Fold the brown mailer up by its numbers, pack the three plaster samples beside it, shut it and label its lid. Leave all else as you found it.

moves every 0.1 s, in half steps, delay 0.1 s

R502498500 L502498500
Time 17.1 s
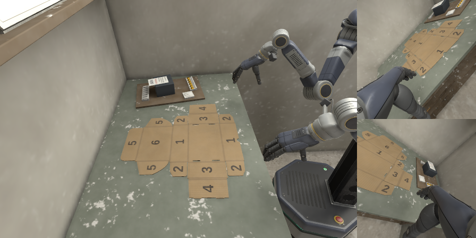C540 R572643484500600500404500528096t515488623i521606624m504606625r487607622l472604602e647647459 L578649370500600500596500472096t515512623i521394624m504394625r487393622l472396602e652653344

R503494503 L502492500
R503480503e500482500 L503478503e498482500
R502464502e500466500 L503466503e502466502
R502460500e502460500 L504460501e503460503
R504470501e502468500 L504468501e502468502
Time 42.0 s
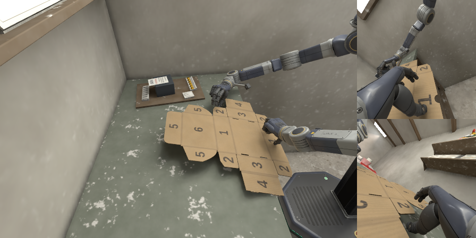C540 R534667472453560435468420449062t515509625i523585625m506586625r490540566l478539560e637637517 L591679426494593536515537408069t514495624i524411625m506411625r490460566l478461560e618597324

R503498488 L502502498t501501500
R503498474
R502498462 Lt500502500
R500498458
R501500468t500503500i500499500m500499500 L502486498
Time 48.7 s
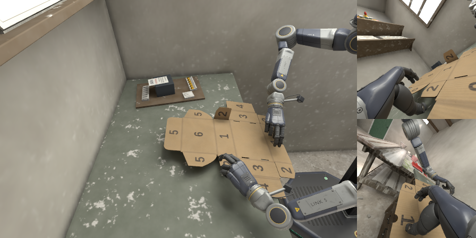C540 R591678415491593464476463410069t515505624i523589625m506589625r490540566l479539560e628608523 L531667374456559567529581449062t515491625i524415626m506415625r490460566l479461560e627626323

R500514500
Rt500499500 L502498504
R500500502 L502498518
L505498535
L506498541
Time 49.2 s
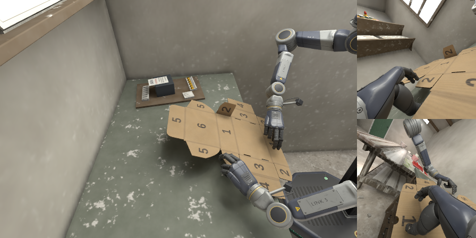C540 R591682415491593464476463410069t515505625i523589625m506589625r490540566l479539560e628612522 L531667376456559567530580449062t515491625i524415626m506415625r490460566l479461560e628627323

R502494500 L504498539
R504476500 L504500522t500495500i500502500m500503500r500500499l500500499
R504454502 L505502507t500499500i500499500m500501500r501500500l500500499
R489436507506498503500 Li500501500l500501500
R468432515514496505500e481414490 L504500498t500502500l500500501
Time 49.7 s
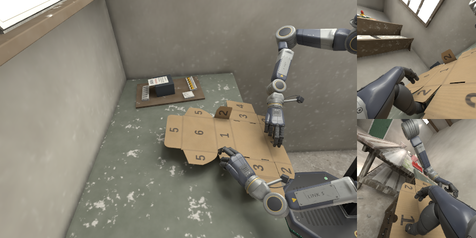C540 R591677416491593464476463410070t515504625i523589625m506589625r490540566l479539560e627606523 L531668383456560567530580448058t515489625i524415626m506416625r490460566l479461559e628628323

R443458529523494510500 L504502498
R422490540531492513500 L504502498r499500500
R415506544535490513500 L504502498
R415510544535492514500 L504502498
R424520541531492513500
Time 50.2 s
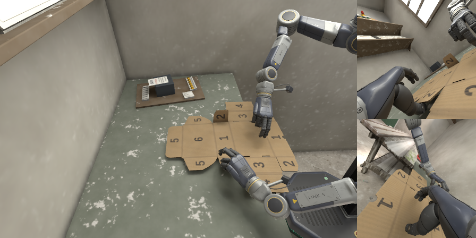C540 R574669425483597485485482403070t515504624i523589625m506589625r490540566l479539560e621587516 L532669382456559567530580449060t515491625i524416626m506416625r490460566l478461560e628628323

R438534534525494511500 Lt501499500
R466546521515496508500
R489546507 L502494504498500500500
R502530502 L502472520490504495500
L500452536483506490500
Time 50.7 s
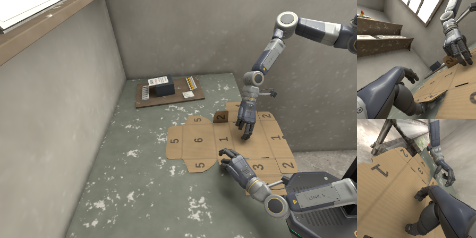C540 R560677432476597501490499400070t515504624i523588625m506589625r490540566l479539560e616588508 L532669382456560567530580448061t515492624i524416626m506416625r490460566l478461560e628628323

L499456550477506488500
Rt501500500i502502500 L498468560477504488500
L499482568485504492500t500498500
Ri502502501 L501494568492502495500e474476522
Ri502502501 L504512565496502498500
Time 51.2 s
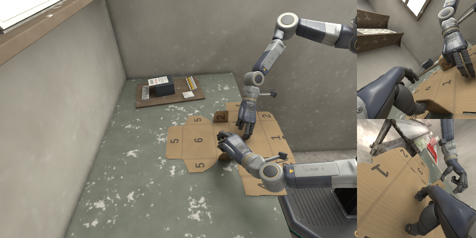C540 R560677432476597501490498401070t515504624i523588625m506589625r490540566l479539560e616589508 L532660396465574557534567434061t515492624i524416626m506416625r490460566l478461560e623614322

L504524559
L502528542t501499500
L501526526
L500526516t502499500
Ri502503500 L501526514
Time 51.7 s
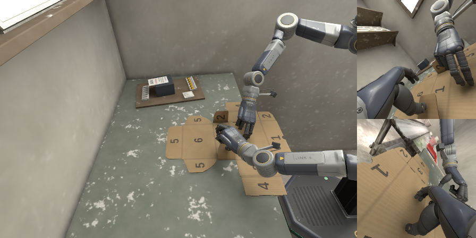C540 R560677432476597500490498401070t515504624i524589625m506589625r490540566l479539560e616589508 L533665409466576556534565432059t515490624i524416626m506416625r490460566l478461560e619616328

L499516508
hold
hold
L500500500t500501500
Rt499499500
hold
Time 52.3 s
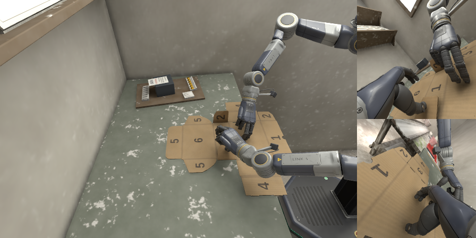C540 R560677432476597500490498401069t515505624i524589625m506589625r490540566l479539560e616589508 L533668411466575556534565432058t516489624i524416626m506416625r490460566l478461560e619619330

L498502502
Lt500502500
hold
hold
L503456494t499495500i500504500m500505500
Ri501503501 L509414487500498500500
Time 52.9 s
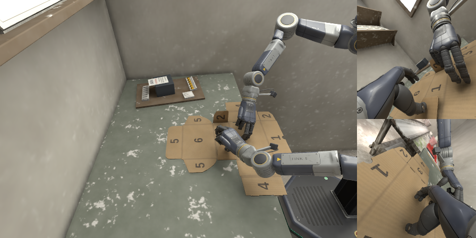C540 R560677432476597500490498401069t515505624i524589625m506589625r490540566l479539560e616589508 L533669411466575556534565432059t516490624i524416626m506416625r490460566l478461560e619619330

L534410483500496500500t500495500i500505500m500505500
L562434484502494500500t500501500i500501500m500501500
Ri502504500 L586468482504490500500t501490499i500505499m500505499r500499499l501500499
L600498484504488500500t500497500i500503500m500502500r500499500
L608514487504488500500t501489499i499506499m500506499r500500499
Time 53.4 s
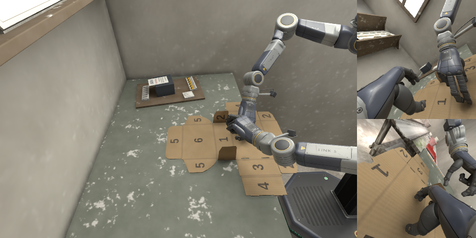C540 R560677432475597500490497401070t515504624i524589626m506589625r490540566l479539560e617590509 L545651407463575555537566435048t515485624i524422625m506422625r490460566l479461560e629609314

L608516489504488500500t500502500i500499500m500499500r500500501
L608516489504488500500i500499500
Rt501500500 L608516489504488498500
Ri501504499 L608516489504488498500
L607516491504488500500
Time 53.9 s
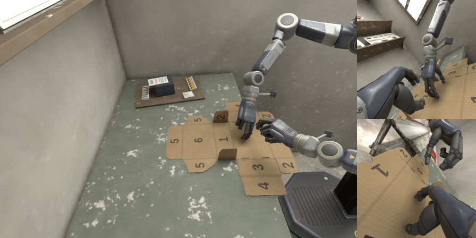C540 R560677432475597500490497401070t515504624i524589626m506589625r490540566l479539560e617590509 L574655403456573552545569443043t515482624i523424625m506423625r490460566l479461559e655623301

L605522490504490500500
Rt501501500 L601532494502490498500
L582556504502492498500
L557580514
L531598515
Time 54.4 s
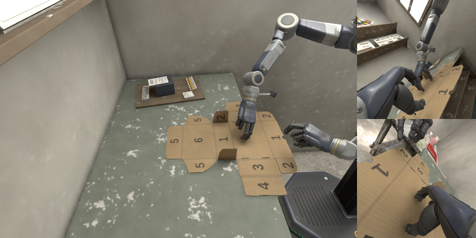C540 R560677432475597500490498401071t515504624i524590625m506589625r490540566l479539560e616590508 L601662401449570549551571451044t515483624i523424625m506423625r490460566l479461559e691638306

L505600511e509534533
L463566506e457524512
Ri502502501 L433522503e424514495
L454478501e445496485
L490448501e480480478
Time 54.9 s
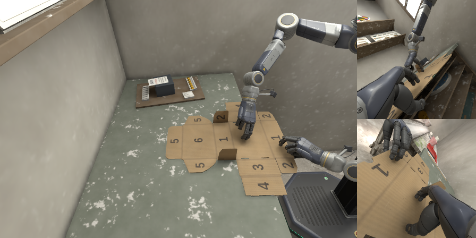C540 R560677432475597500490498401070t515504624i524590625m506589625r490540566l479539560e616590508 L599680404449570550550571451044t515483624i523424625m506423625r490460566l479461559e690647314

L498432500e486476477
Rt501501501 L488432501t499498500e472476475
L472438501
L460446502t498495500
Rt501500500 L448458501t498493500
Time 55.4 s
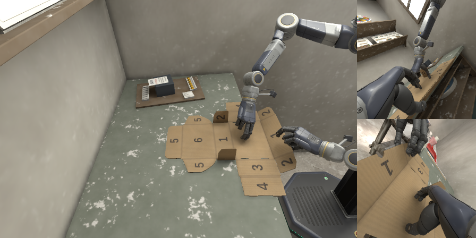C540 R560677432475597500489498401070t515505625i524590626m506589625r490540566l479539560e616589508 L593665404450571550551571451049t516488624i523424625m506423625r490460566l479461559e682641307

Rt500503500i501500500m500498500 L441470502t498491500
Rt500509500i500496500m500495500r500500498l500500498 L440484502t498490499
Rt501515499i500492500m500492499r500500497l501500497 L443496502t498489499
Rt501513500m500496500r500500497 L453504503t498488499
Rt501507500i502493500m500501500r500500497l501501497 L464510500t497489499
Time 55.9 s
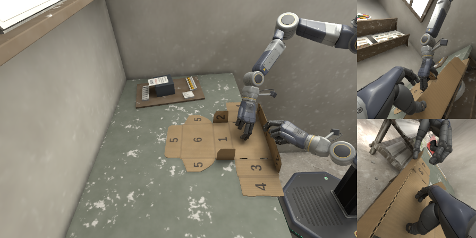C540 R560677432475597501489499401065t514507625i522591625m506584625r490540564l479539558e616589508 L578658405451571550551570450048t516487625i523424625m506423625r490460566l479461559e664635305

Rt501501500i502495500r500500497 L470516501
Rt501499500i502496500m500503500r500500497l500500498 L474516499
Rt501498500i502497501m500503500r500501498l500501498 L484512500
Rt501497500l500500499 L496506500
Rt501496500i502498501m500502500r500501501l500500501 L520496498t497499500
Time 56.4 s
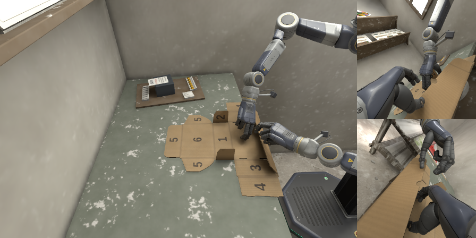C540 R559677432475597501489499401062t514511624i522590625m506586625r490540560l479540554e616589507 L571660405450571550551570451040t515478624i523424625m506423625r490460566l479461559e659636307

Rr500500502l500499502 L540490498t497500500
Rr500500503l500500502 L551492497t498502500
Rt501495500l500500502 L557500498t499503500
Rm500501500r500500502 L560512498t499504500
Rl501499502 L563518494498500498500t500504500i500499500
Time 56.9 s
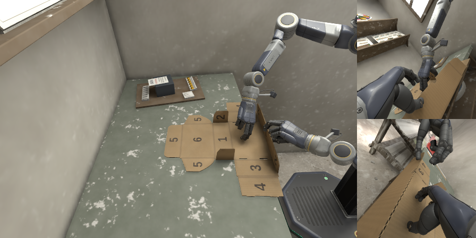C540 R559677432475597501489498401064t514510624i522590625m506588625r490541562l478540556e616589508 L581658405450571550551571451040t513479624i523424625m506423625r490460566l479461559e667636305

L560510482493498487500t501504500e550478481
Ri502499500r500500501 L557498468490496477500e526436460
L556494459487496473500t502501500e511406451
L552496457487496471500e505394454
L545504454487496471500e498390464
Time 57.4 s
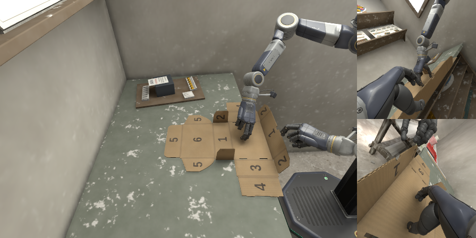C540 R559677432475597501489498401065t513509624i522590625m506589625r490541564l479539558e616589508 L598659398459580544561560448045t514483624i524423625m506423625r490460566l479461559e679626299

L535514449487496471500e491384471
L526524444487496471500e481386484
L518532441487496471500e473386493
L512536439487496471500e461390504
L510534441487496473500
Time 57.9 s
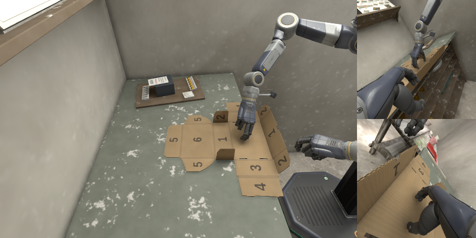C540 R559677432475597501489498401065t513509624i522590625m506589625r490541564l479539558e616589508 L608665383481593532576534445045t515483624i524423625m506423625r490460566l479461559e676596292

L506520464492498483500
L503506488
hold
hold
hold
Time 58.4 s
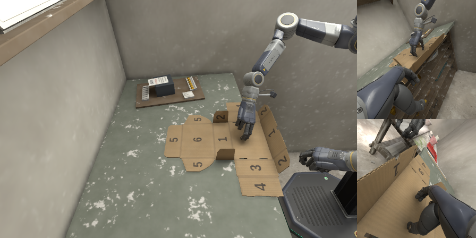C540 R559677432475597501489498401065t513509624i522590625m506589625r490541564l479539558e616589508 L610670374493596526581520445045t515483624i524423625m506423625r490460566l479461559e671582294

hold
L500500504
L499500506
hold
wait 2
L490512499500502500500
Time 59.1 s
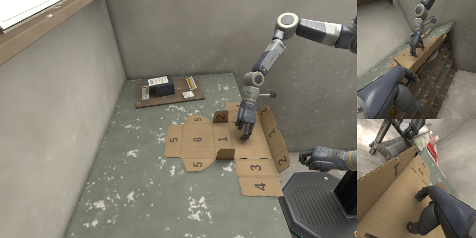C540 R559677432475597501489498401065t513509624i522590625m506589625r490541564l479539558e616589508 L609670375493596526581521445045t515483624i524423625m506423625r490460566l479461559e670582294

L480526496500504500500
L474530495500504500500
L474526495
L466504497500498500500
L458482496502494502500
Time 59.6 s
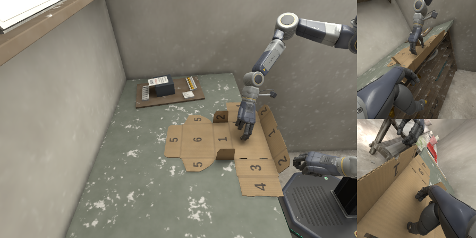C540 R559677432475597501489498401066t513509624i522590625m506589625r490541564l479539558e616589508 L604675373494596526579521443045t515483624i524423625m506423625r490460566l479461559e664585294

L454472497504490502500
L454472499504488500500
L453474509504482500500
L454478522504478500500
L457480530504478500500t500495500i500502500m500502500r500500499
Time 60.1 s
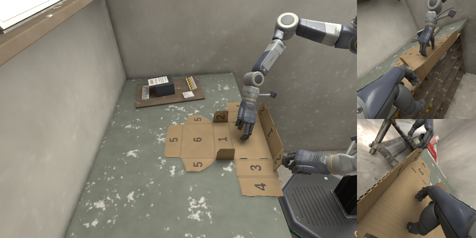C540 R559677432475597501489498401066t513509624i522590625m506589625r490541564l479539558e616589508 L592669373491595528585523452045t515483624i524423625m506424625r490460566l479461559e659583296

L462480534504478500500t500490499i500504499m500504499r500500497l500500498
L474484544504476502500t500500501i500501500m500499500r501500500l500500501
L483488553502474504500t500502501i500499501m500499501r500500501l500500501e487614511
L492492558495474506500i501498501m500499501
L500494558493476507500t500496500i501502501m500503501
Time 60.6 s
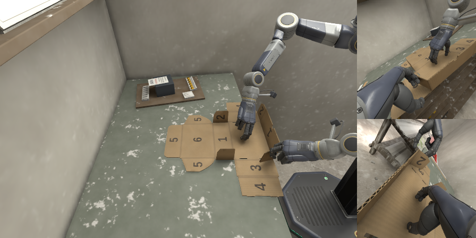C540 R559677432475597501489498401066t513509624i522590625m506589625r490541564l479539558e616589508 L583665383483594529593525473039t515480625i523426625m506425625r491460566l479461559e656605296

L508500557493480509500t500494500i501505500m500505500
L515504554493484511500t500494500i500505500m500505500
L519510548494490516500t500499500i500501500m500501500e476568544
L520512544496496518500t501486496i499506498m500506497r500500499l500500499e488556537
L513508527497498512500t502474491i499512496m500511495r500500497l500500497e494534523
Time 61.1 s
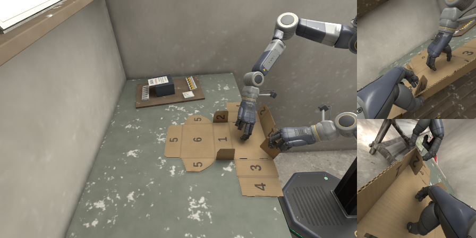C540 R559677432475597501489498401066t513509624i522590625m506589625r490541564l479539558e616589508 L584665396470593520594533488030t515476625i524431626m506430626r490460566l479461560e648628308

Li499512497m500511496l501500497
Lt502491498i500507499m500504500r500500497
L500498502t500503502m500499502r500500497l501499497
Lt500500501i499506499m500500501
Lt500496499i499505499r500500497l500500498
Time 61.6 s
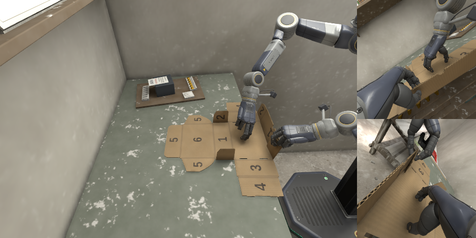C540 R559677432475597501489498401067t513508624i522590625m506589625r490541564l479539558e616589508 L586666400465592518592537489006t516461621i523440624m506440622r490460562l479460556e647633311

Lt501491497i499506499m500505499r500499497l500500498
Lt501490497l500500498
Lt501491498r500499498l500499498
Lt501492498i500507498r500499498
Lt501491498m500502500l500499499
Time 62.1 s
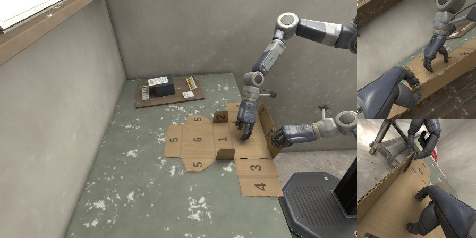C540 R559677432475597501489498401067t513508624i522590625m506589625r490541564l479539558e616589508 L586666400465592518592537488004t515461622i523441624m506443622r490459557l479459552e647633311

Lt500494498i499506498
Lt500498499i499502499m500500499r500500501
Lt500501500i499499500m500499500l500501501
Lt500502500i500497500m500497500
Lt500503500i500496500m500496500
Lt500504500i500496500m500495500
Lt500515501i500487501m500488502r500500502l501501502
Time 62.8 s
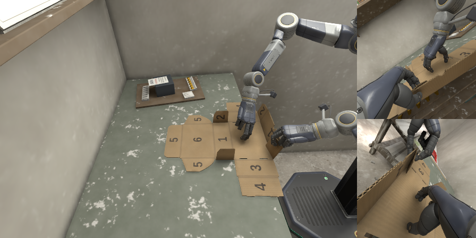C540 R559677432475597501489498401067t513508624i522590625m506589625r490541564l479539558e616589508 L586666400465592518592537488012t515465623i523437625m506440622r490459558l478460552e647633311

Lt500517501i501486500m500488502l501502503
Lt500515501i501487500m500491502r500501506l501501505
Lt500505501m500496501l500500504
L502496500t500503500i500498500m500495500r500501505
L502478498t500508500i500494500m500489500l500500502
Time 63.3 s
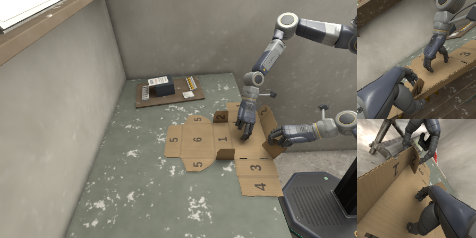C540 R559677432475597501489498401067t513508624i522590625m506589625r490541564l479539558e616589508 L586666400465592518592537488044t515483624i524420625m506427625r491460564l479461558e647633311

L503456494
L505446494
L507448489500502502500i500499500e496466481
L518472462503512508500i500501500e556446445
L531496431505522515500e633438419
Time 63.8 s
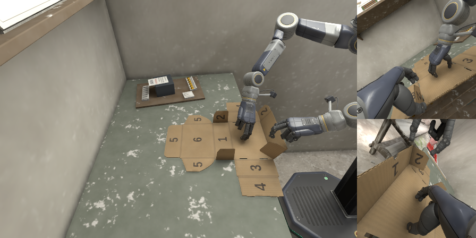C540 R559677432475597501489498401067t513508624i522590625m506589625r490541564l479539558e616589508 L587654397464591519591539487060t515491624i524415625m506416625r491460566l479461559e646628308

L537510413504528519500e680440427
L535514411504532520500
L522520420506532521500
L507526430506532521500
L492530443506534521500
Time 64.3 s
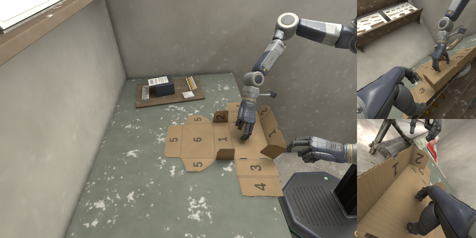C540 R559677432475597501489498401067t513508624i522590625m506589625r490541564l479539558e616589508 L594657375455583534576555466060t515491624i524416625m506416625r491460566l479461559e688614295

L477534449504534520500
L466540456504532520500
L460546462506532519500
L459562472504526517500
L459580484503518512500
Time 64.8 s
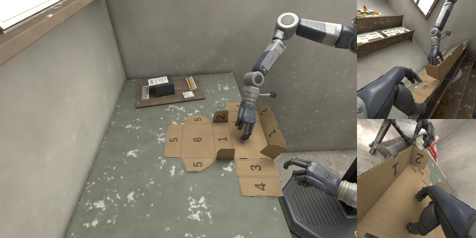C540 R559677432475597501489498401067t513508624i522590625m506589625r490541564l479539558e616589508 L586668363453572551551570450060t515491624i524416625m506416625r491460566l479461559e692624299

L458564494
L456528502
L468504503
L488498503500500500500
hold
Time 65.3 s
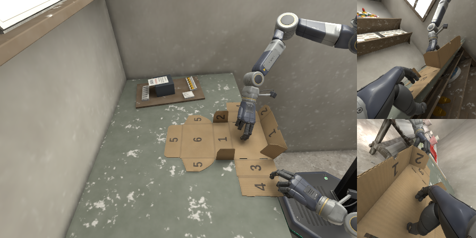C540 R559677432475597501489498401067t513508624i522590625m506589625r490541564l479539558e616589508 L577679362453569555546572448060t515491624i524416625m506416625r491460566l479461559e679634303

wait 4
L500500500
hold
hold
L480500502
L463496504
L471476505498502500500
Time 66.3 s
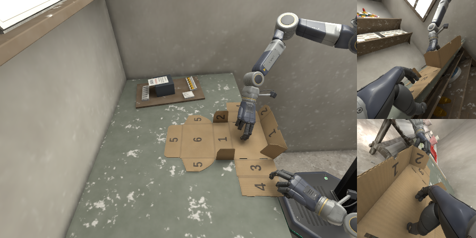C540 R559677432475597501489498401067t513508624i522590625m506589625r490541564l479539558e616589508 L575679361453569555545572448060t515491624i524416625m506416625r491460566l479461559e677634303

L490452503
L497436506502504502500
L493432509506506505500
L486428519506510505500t499499500
L481428528504514502500
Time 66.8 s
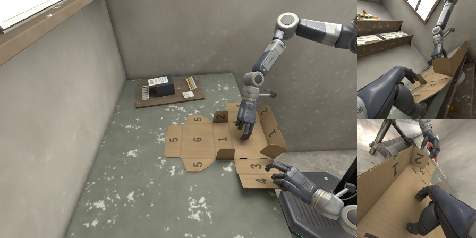C540 R559677432475597501489498401067t513508624i522590625m506589625r490541564l479539558e616589508 L570666363454568557543573447061t516492624i524416625m506416625r491460566l479461559e673628300

L482428542498514500500
L487430555492516495500
L492436565489518493500t500498500
L493446574489518493500t500497500
L496460580488518495500
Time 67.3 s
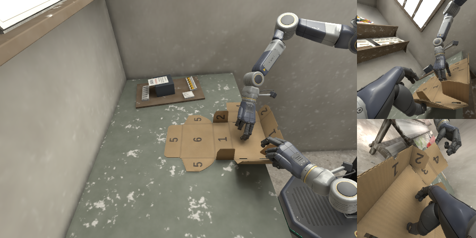C540 R559677432475597501489498401067t513507624i522590625m506589625r490541564l479539558e616589508 L567648374464571561536570439061t515492624i524416625m506416625r491460566l479461559e660613297

L498470582488518495500
L498482576488516495500
L499490568488516495500
L502496562490514495500t500497500
L501500550490512497500
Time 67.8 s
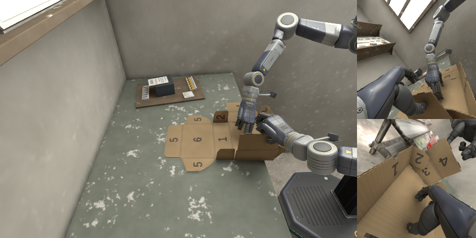C540 R559677432475597501489498401067t513508624i522590625m506589625r490541564l479539558e616589508 L567641395478579557529561426060t515491624i524416625m506416625r491460566l479461559e643598302

L496504500486510499500
L489506447484506500500
L488518418482504502500t501499501
L488530418482504502500
L493522451488502501500t501500500e509520493
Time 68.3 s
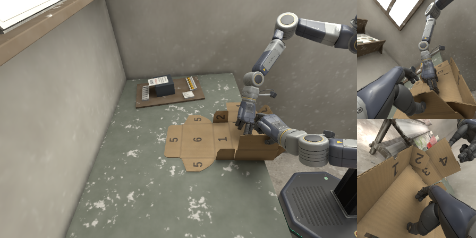C540 R559677432475597501489498401067t513508624i522590625m506589625r490541564l479539558e616589508 L565643390483587547523550416058t515489624i524416625m506416625r491460566l479461559e639590304

L497508486t500501500e511538491
Re497506494 Le507542495
Ri502499501 Lt500502500i500498501m500498501e504544498
R507508507t502497501m500501501r500500501e498504500 L497478494t500506499i500495500m500494500e504526496
R507492507t502495501i502500501m500502501l500500501e502494502 L492448479496500502500t500506499m500495500e502486498
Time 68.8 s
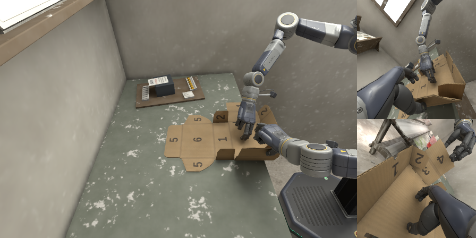C540 R559677432475597501489498401067t513508624i522590625m506589625r490541564l479539558e616589508 L564646383483589543522545414060t515491625i524415625m506416625r491460566l479461559e642599303

R509472513t501495500i502501500m500503500r500500501e507482509 L491430493490504503500t500504500i500497500
R508452523i501501500l500500501 L494426523486506503500t500501500
R509444529 L496450556479510506500
R509446529t500501500i500497500m500498500 L498486580473514507500
R515452534492508499500t500510500i500489500m500490500 L495514590469514507500
